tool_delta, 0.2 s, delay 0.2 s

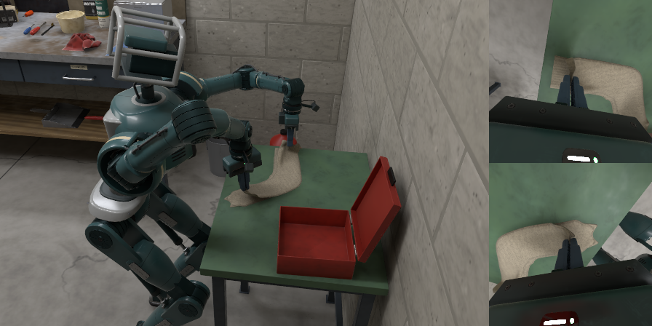R 4 863 1104, 8 100 3, -87 8 -48, 3. L 170 865 1366, 0 100 -9, -5 -9 -99, 4. Base. Camera 1743, 0 57 82, 100 0 0

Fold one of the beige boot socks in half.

R499501502500500500497 L498500503500500500502 B500500500
